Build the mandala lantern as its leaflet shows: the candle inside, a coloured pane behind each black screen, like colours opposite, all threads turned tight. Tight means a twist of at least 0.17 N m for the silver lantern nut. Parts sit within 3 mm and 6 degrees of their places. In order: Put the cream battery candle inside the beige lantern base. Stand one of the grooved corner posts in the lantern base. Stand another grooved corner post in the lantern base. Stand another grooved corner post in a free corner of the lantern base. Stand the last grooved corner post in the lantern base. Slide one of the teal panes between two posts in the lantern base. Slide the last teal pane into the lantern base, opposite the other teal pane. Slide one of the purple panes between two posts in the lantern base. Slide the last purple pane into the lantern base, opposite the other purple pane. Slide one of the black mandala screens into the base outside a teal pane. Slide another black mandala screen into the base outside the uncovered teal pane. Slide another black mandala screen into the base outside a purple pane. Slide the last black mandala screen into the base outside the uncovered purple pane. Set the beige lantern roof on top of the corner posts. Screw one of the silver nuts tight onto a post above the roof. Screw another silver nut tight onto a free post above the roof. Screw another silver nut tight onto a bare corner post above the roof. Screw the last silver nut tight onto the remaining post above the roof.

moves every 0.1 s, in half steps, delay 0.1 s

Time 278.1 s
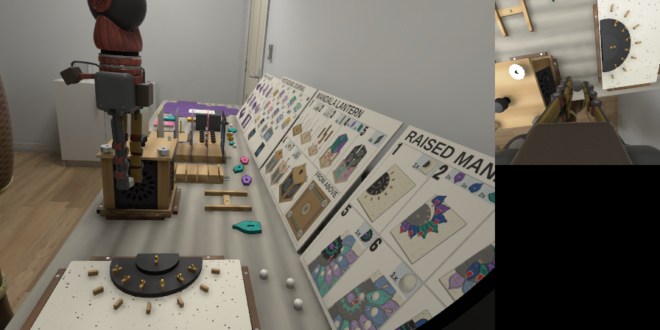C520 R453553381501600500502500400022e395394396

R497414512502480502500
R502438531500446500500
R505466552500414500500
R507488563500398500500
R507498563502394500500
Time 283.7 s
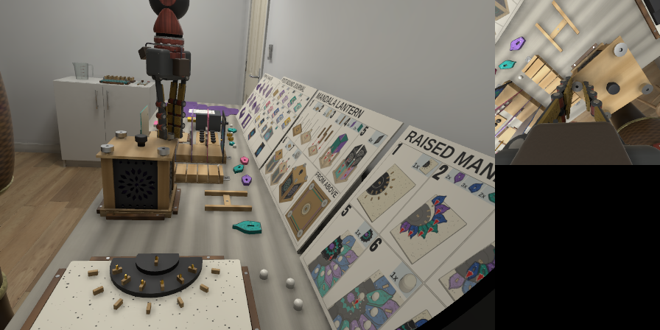C520 R459549433501600500428501430022e397394424

R498496500500616500500
R498496500500616500500
R498496500500616500500
R498496498500616500500
R498496498500616500500
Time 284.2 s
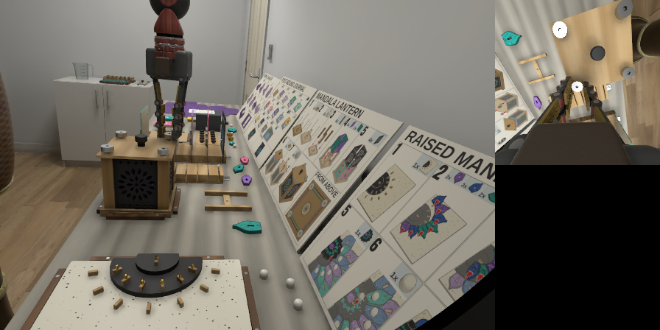C520 R459549433501600500402501522022e397394424

R498496498500618500500
R498496498500610500510
R498496498500568500509
R498496498500524500500
hold
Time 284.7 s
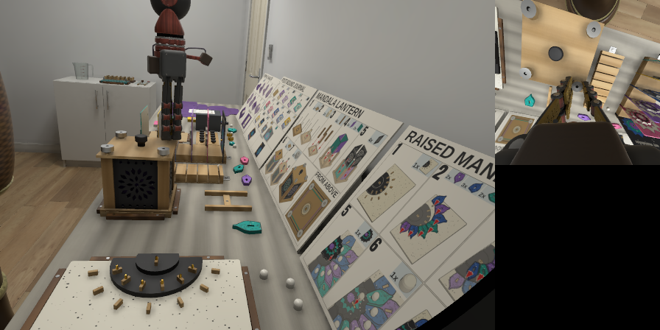C520 R460549433500600500462500593023e398394424

hold
hold
R496498499500492500500
R496498499500452500500
R496496499500410500500
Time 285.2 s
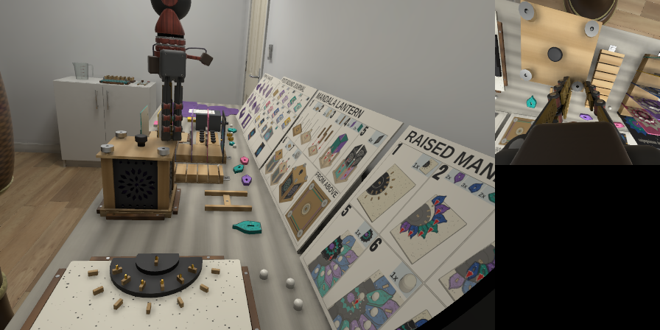C520 R460549433500600500456500590031e398394424

R496496499500392500500
R497496497502388500500
R497496497502386500500
R497496497500388498500
R497496497500388498500
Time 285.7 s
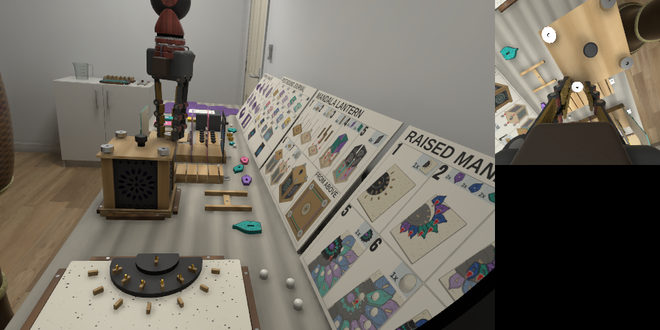C520 R460549433500600500400500509031e398394424

R497496497500388500500
R497498497500388500500
R498498498500388500500
R498496498500388500500
R498496498500388500500
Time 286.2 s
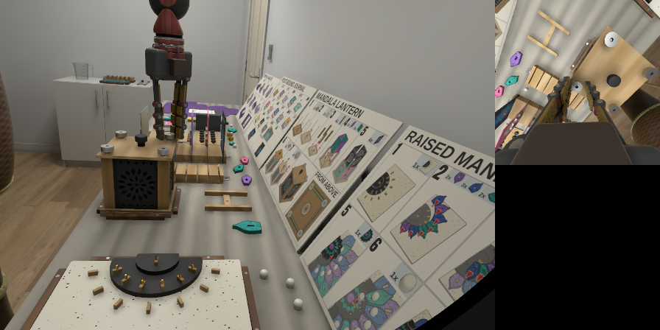C520 R459549433501600500444500417031e398394424

R498496498500388500500
R498496498500386500500
R498496498500386500500
R498498500500388500500
R498498500500388500500
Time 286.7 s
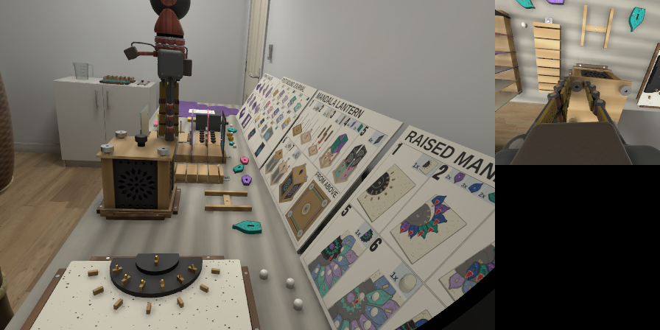C520 R460549433500600500546500411031e398394424

R498496500500388500500
R498496500502388500500
R498496500502388500500
R497498497500388498500
R497496497500388498500
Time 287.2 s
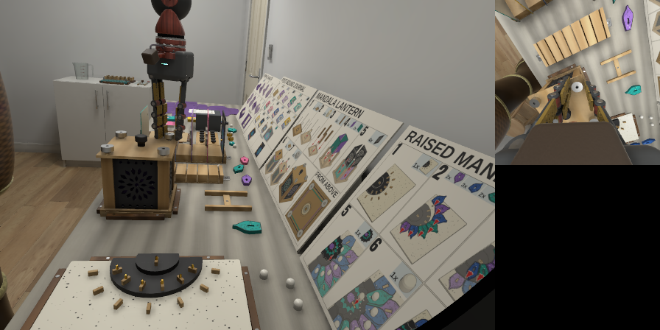C520 R460549433500600500600500497031e398394424

R496496499500388500500
R498496500500394500483
R498498500500434500500
hold
hold
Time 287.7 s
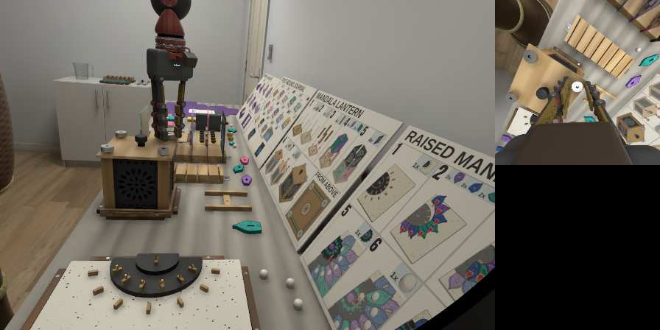C520 R460549433500600500570500571031e398395424

R496496499500500498500
hold
hold
hold
hold
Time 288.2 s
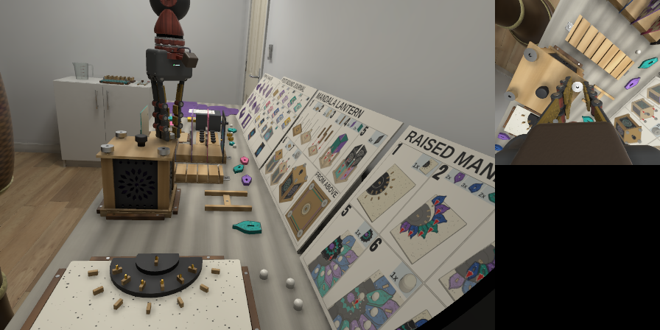C520 R460549433501600500570499571023e398394424

hold
R498496500500508500500
R498496500500548500500
R498496498502590500500
R498496498502608500500
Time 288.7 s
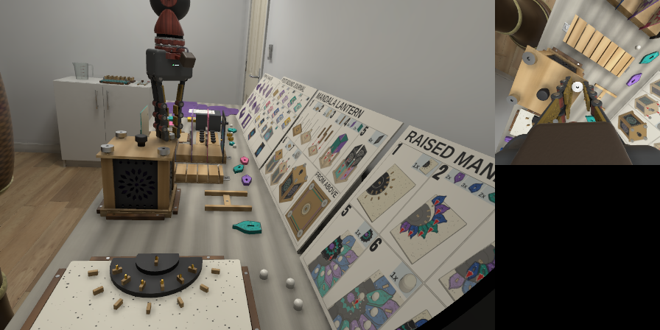C520 R460549433501600500585499552022e398394424

R498496498500612500500
R498496498500612500500
R498496498500612500500
R498496498500614500500
R498496498500614500500
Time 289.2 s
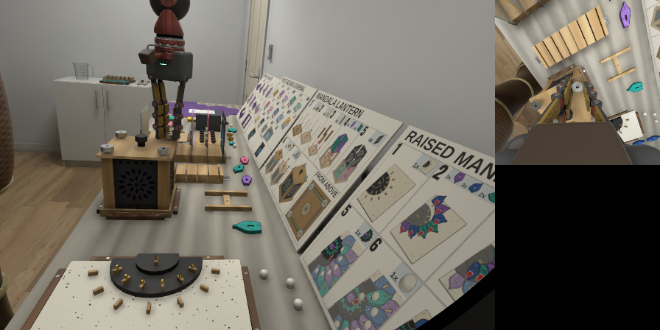C520 R460549433501600500587500451022e398394424

R498496498500612500500
R498496498500612500500
R498496498500612500500
R498496498500612500500
R497496497500612500500
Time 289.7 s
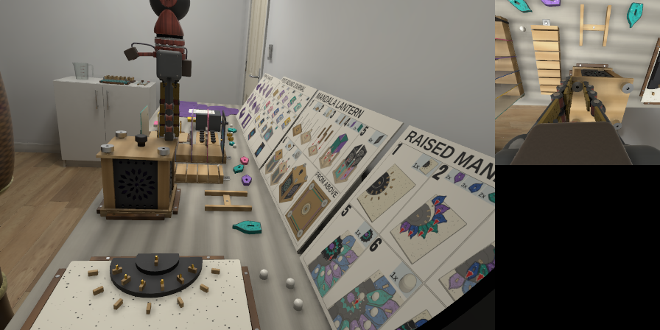C520 R460549433501600500510500400022e398394424

R497496497500612500500
R497496497500614500500
R497496497500614500500
R497496497500612500500
R497496497500612500500
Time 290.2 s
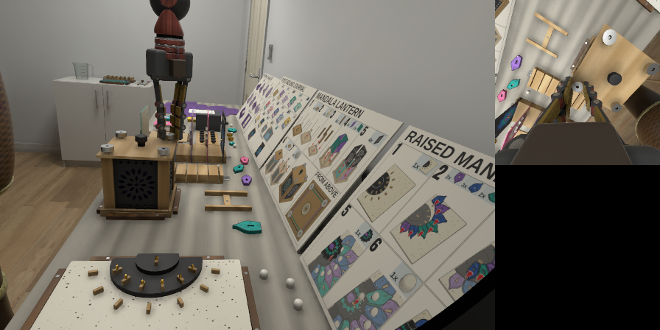C520 R460549433501600500412501453022e398394424

R497496497500612500500
R497496497500612500500
R497496497500612500500
R497496497500614500500
R497496497500614500500
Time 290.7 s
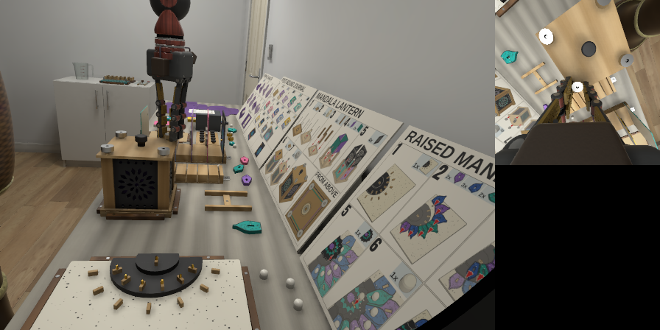C520 R460549433501600500416500554022e398394424

R497496497500604500510
R497496497500564500509
R496496499500524500500
hold
hold
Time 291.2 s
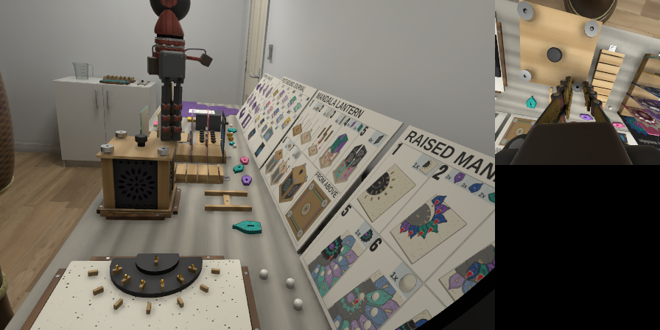C520 R460549433501600500463500593026e398394424

hold
hold
hold
hold
R497496497500452500500
R497496497500404500500
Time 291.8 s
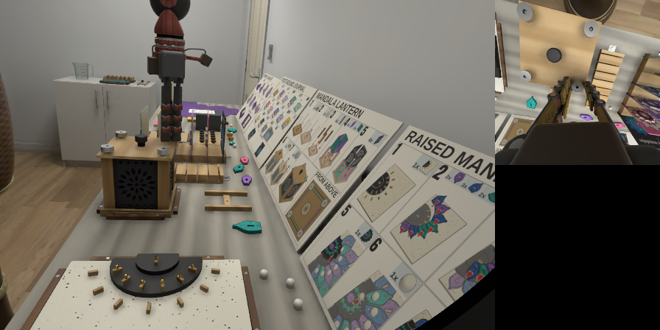C520 R460549433500600500450500587031e398394424

R497496497500388500500
R498496498500388500500
R498496498502388500500
R496498499502388500500
R497498497500388498500
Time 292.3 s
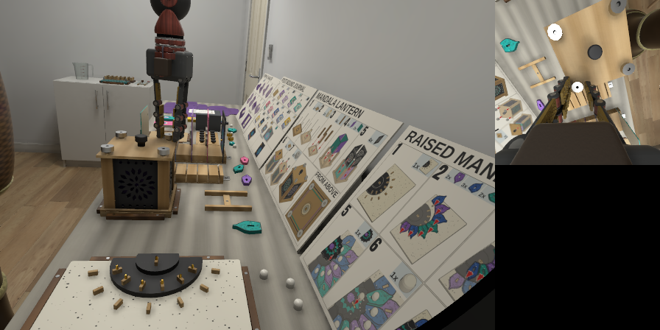C520 R460549433500600500400500499031e398394424

R497496497500388498500
R498494498500388500500
R498496498500388500500
R498498498500386500500
R497498497500386500500
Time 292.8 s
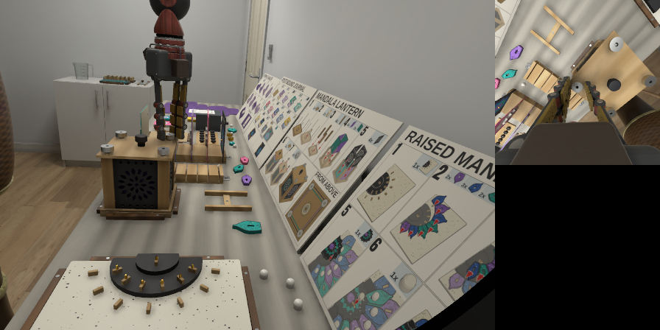C520 R460549433500600500453501412031e398394424

R498496500500388500500
R498496500500388500500
R498496500500388500500
R498496498500388500500
R498496498500388498500
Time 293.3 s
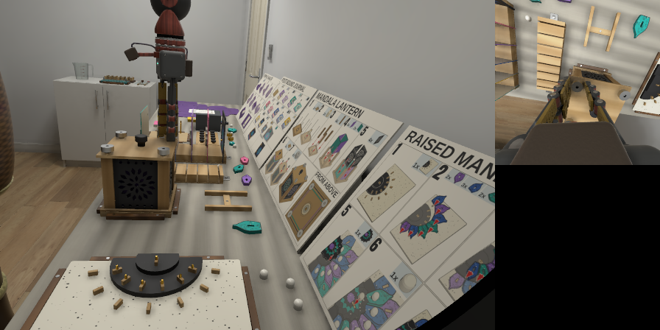C520 R460549433500600500555500416031e398395424

R496496499502388498500
R496496499500388500500
R498496498500388500500
R498498500500388500500
R498498500500388500500
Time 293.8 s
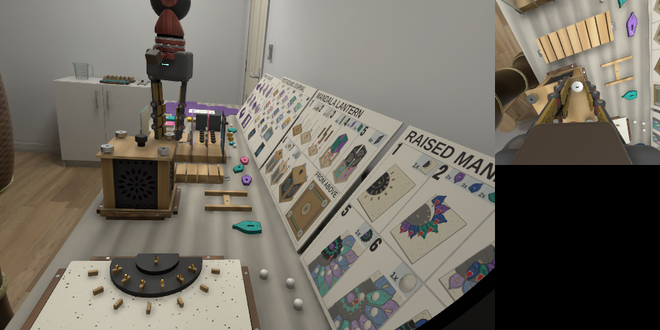C520 R460549433500600500600500507031e398395424

R496496499500386498500
R496496499500394498483
R496496499500436500500
R498496500500478500500
hold
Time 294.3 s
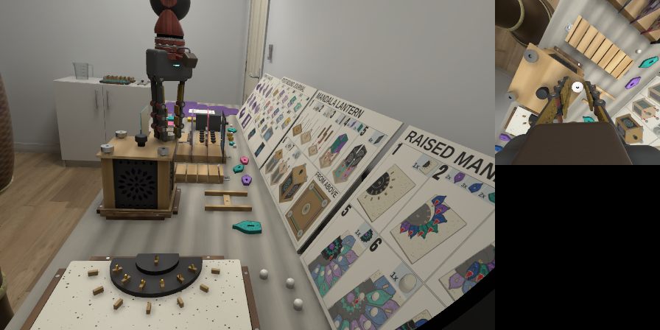C520 R460549433500600500570500571031e398395424

hold
hold
hold
hold
hold
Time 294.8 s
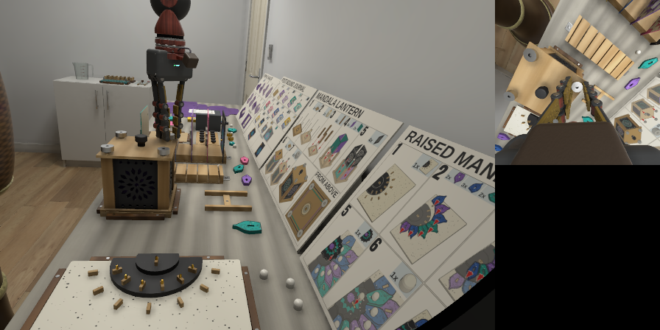C520 R460549433501600500570499571022e398394424

hold
R497496497500508500500
R497496497500546500490
R497496497500590500500
R497496497500610500500
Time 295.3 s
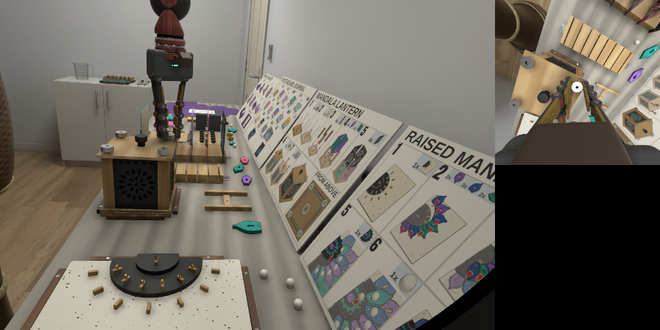C520 R460549433501600500590499543022e398394424

R497496497500612500500
R497496497500612500500
R497496497500612500500
R497496497500612500500
R497496497500612500500
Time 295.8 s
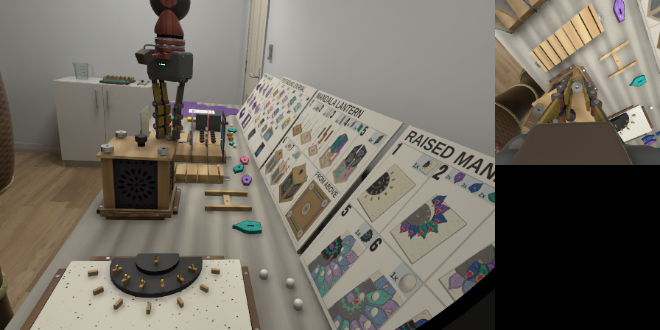C520 R460549433501600500581499442022e398394424

R497496497500612500500
R497496497500612500500
R497496497500614500500
R497496497500614500500
R497496497500612500500
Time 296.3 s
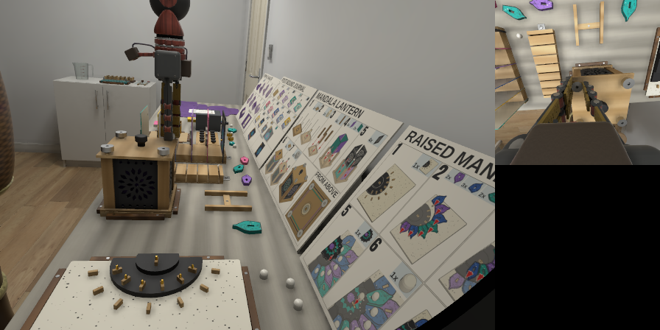C520 R460549433501600500488500401022e398394424

R497496497500612500500
R496496499500612500500
R496496499500612500500
R497496497500612500500
R498496498500614500500
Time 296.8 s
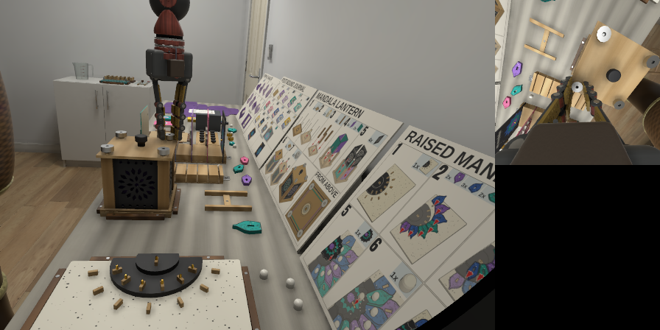C520 R459549433501600500407501462022e398394424

R498496498500614500500
R498496498500612500500
R498496498500612500500
R498496498500612500500
R498496498500612500500
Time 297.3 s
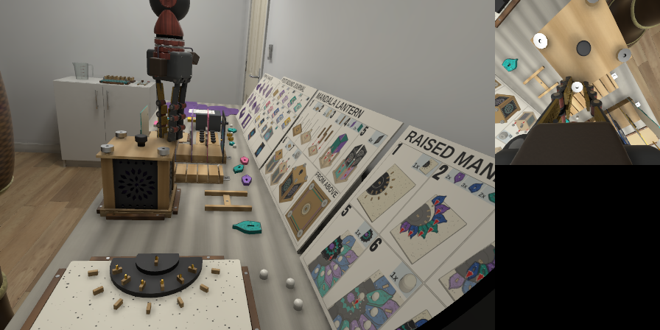C520 R459549433501600500422500563022e398394424

R498496498500606500510
R498496498500566500509
R498496498500522500500
hold
hold
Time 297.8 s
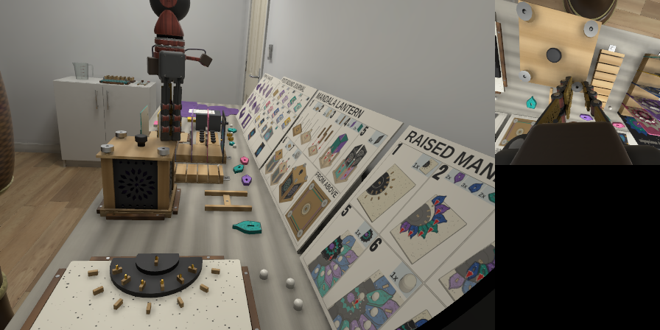C520 R460549433501600500463500593025e398395424

hold
R496498499500492500500
R496498499500452500500
R496496499500410500500
R498496500500392500500
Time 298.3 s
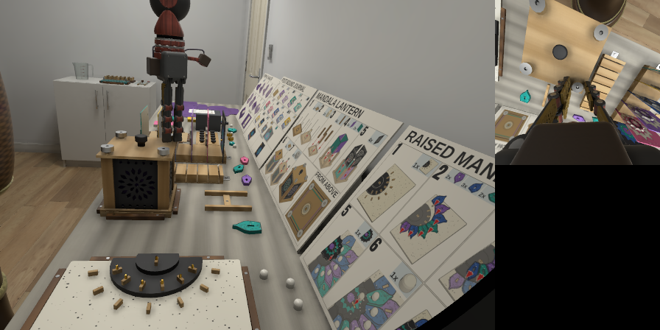C520 R460550433500600500433500574031e398395424

R497496497500388500500
R497496497502388500500
R497496497502388500500
R498496498500388498500
R498496498500388498500
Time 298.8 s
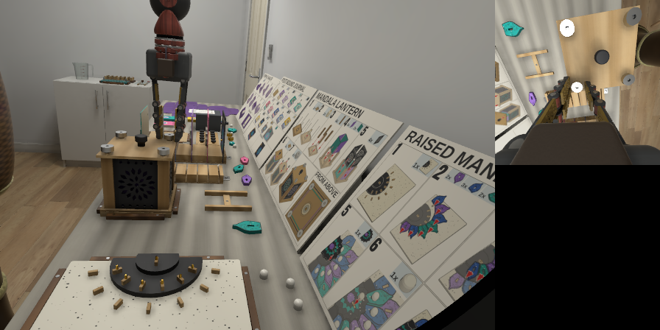C520 R460549433501600500403501478031e398394424

R498496500500388500500
R498498498500386500500
R498498498500386500500
R497496497500388500500
R496496499500388500500
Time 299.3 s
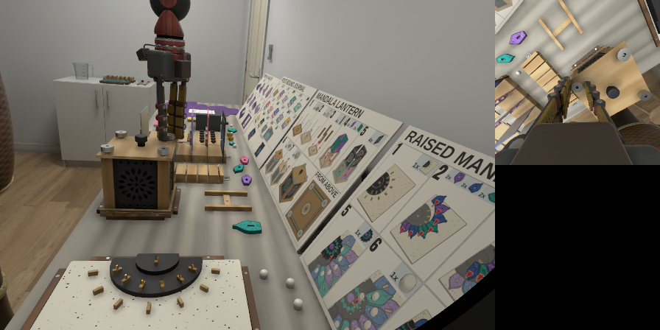C520 R460549433500600500473500404031e398395424

R498496500500388500500
R498496498500388500500
R498496498500388500500
R498498500500388500500
R498496500502388498500
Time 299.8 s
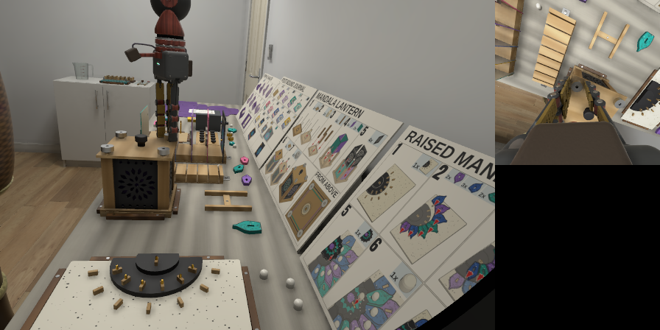C520 R460549433500600500571500430031e398395424

R498496500502388498500
R497496497500388500500
R496498499498386500500
R498496500500386498500
R498496500500388500500
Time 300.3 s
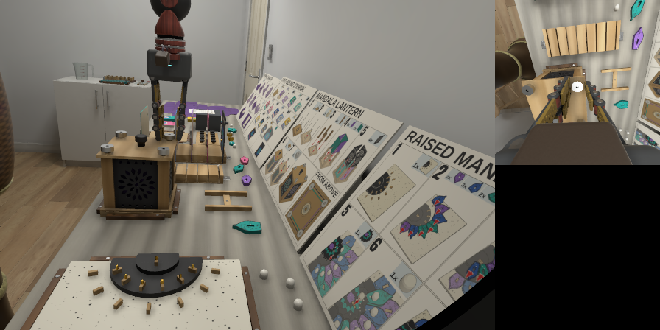C520 R460550433500600500598500519031e398395424

R497496497500396500483
R496498499500436500500
R496496499500478500500
hold
R498496498
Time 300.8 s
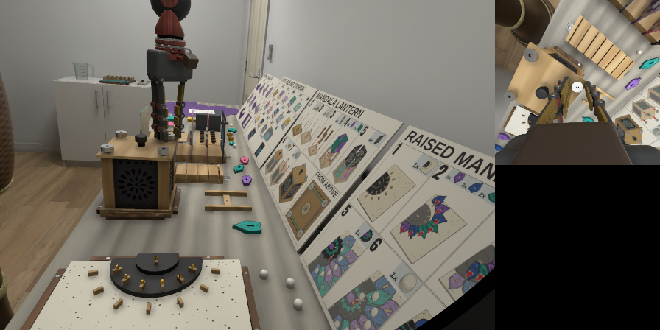C520 R460549433500600500570500571026e398395424

hold
hold
hold
hold
hold
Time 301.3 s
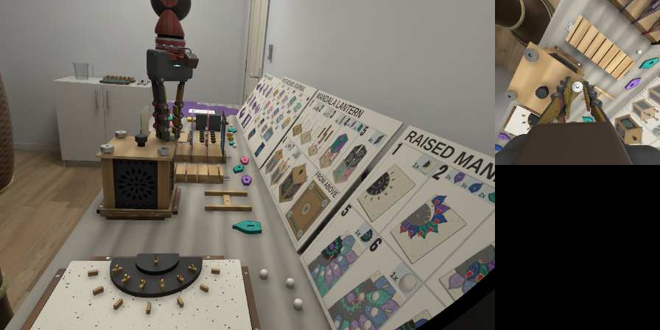C520 R460549433500600500570500571022e398395424

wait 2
R498496500500548498500
R498498498500598498500
R498498498500616500500
R498498498500616500500
R498498498500616500500
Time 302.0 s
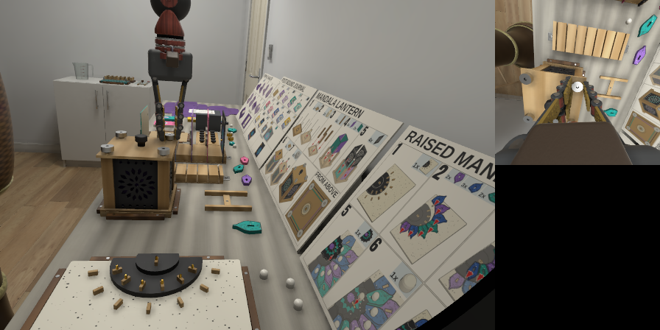C520 R460549433500600500598500521022e398395424

R498498498500616500500
R498498498500618500500
R498498498500618500500
R498496498500616500500
R498496498500616500500
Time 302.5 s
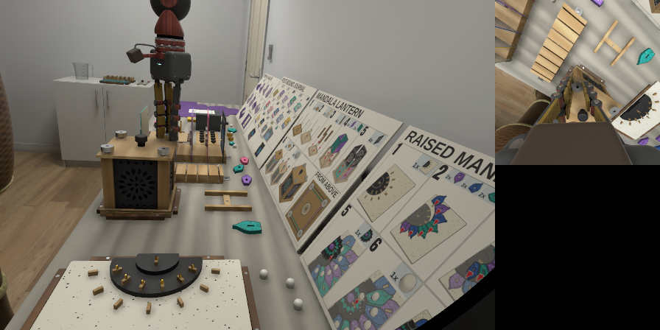C520 R460549433500600500553500415022e398395424

R497496497500616500500
R497496497500616500500
R497496497500616500500
R497496497500618500500
R497496497500618500500
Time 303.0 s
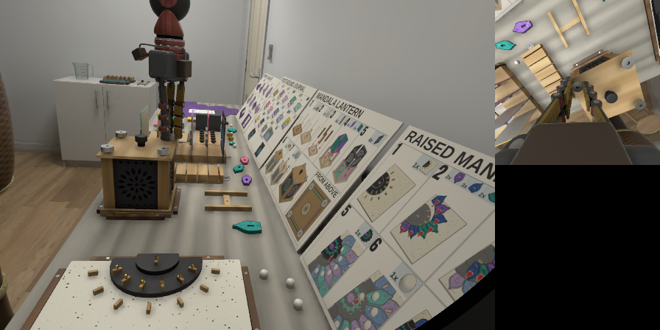C520 R460549433501600501459501409022e398395424

R497496497500616500500
R497496497500618500500
R497498497500620502500
R498496500500618500500
R498498500500610500500
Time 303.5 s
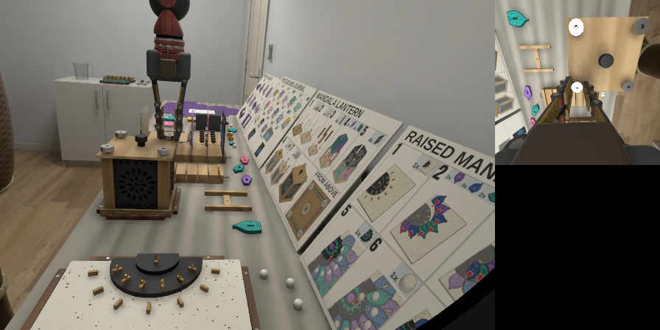C520 R460550433500600501400500507023e398395424

R497498497500570500500
hold
hold
hold
hold
R498496500500530500500
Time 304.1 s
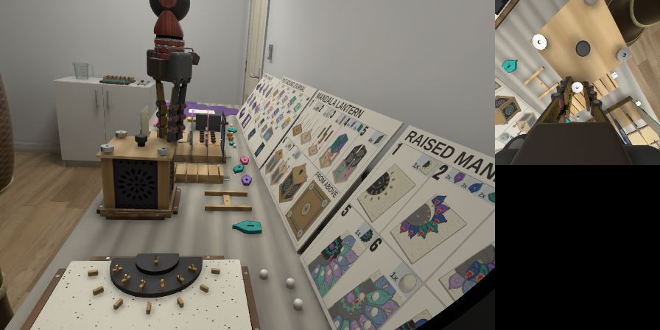C520 R459550433500600501412500547022e398395424

R498496500500554500500
R498496498500540500500
hold
hold
R497496497500502500512
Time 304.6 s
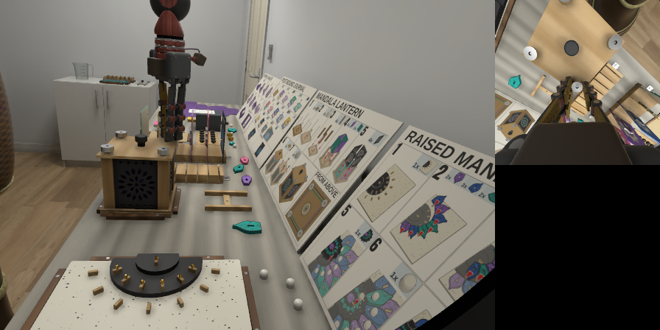C520 R460550433500600501426500568022e398395424

hold
hold
hold
hold
hold
hold
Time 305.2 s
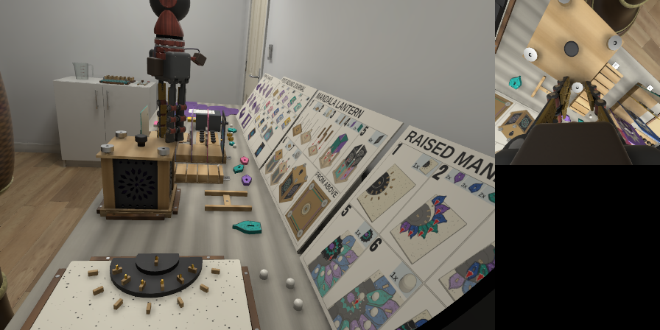C520 R459550433500600501427500568034e398395424

hold
hold
R498472500
R498446498
R497424497
R486418497500500500540
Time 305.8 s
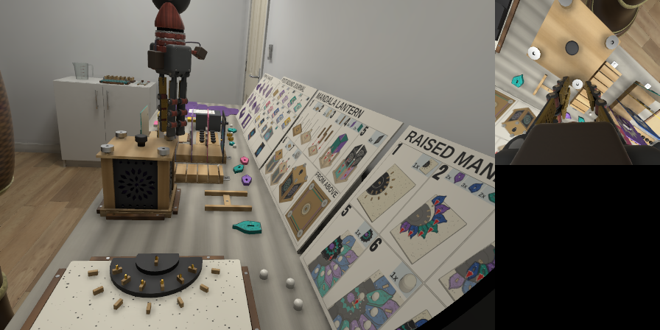C520 R460542433500600501427500568034e393389423

R462424494500500500540
R437438490500500500540
R417456486500500502540
R413472485500500502540
R431484489
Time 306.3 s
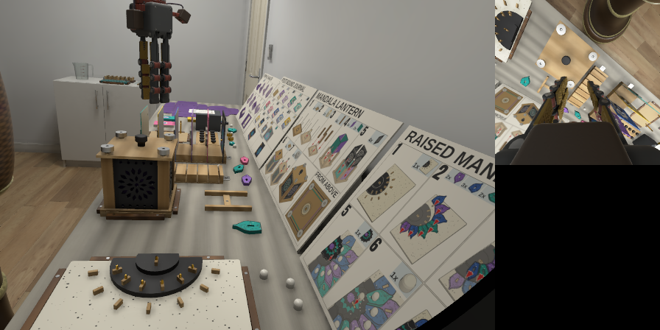C520 R445526431501600500427501568052e375375421

R455490492
R478494495
hold
R498498500
hold
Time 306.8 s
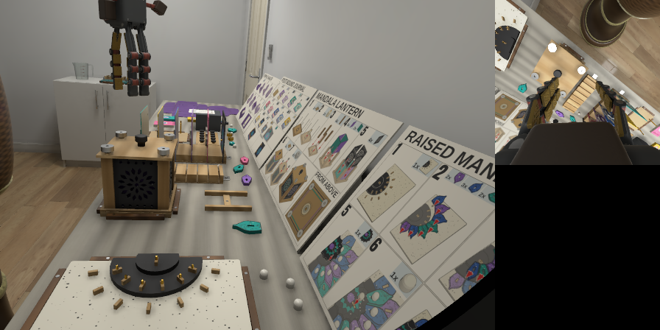C520 R437524430501600500427500568080e371373420

hold
hold
hold
hold
hold
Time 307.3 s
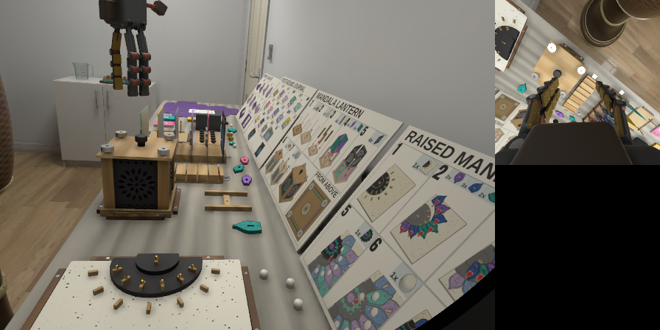C520 R437525430500600500427500568080e371373420

hold
hold
hold
hold
hold
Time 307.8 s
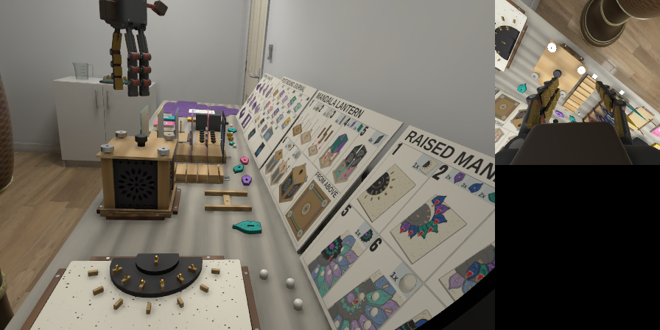C520 R437525430500600500427500568080e371373420

hold
hold
hold
hold
hold
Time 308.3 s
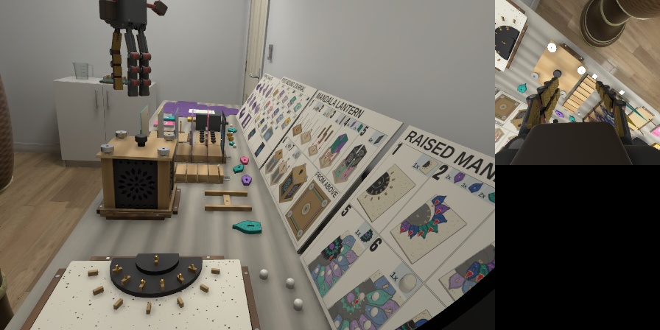C520 R437525430500600500427500568080e371373420

done
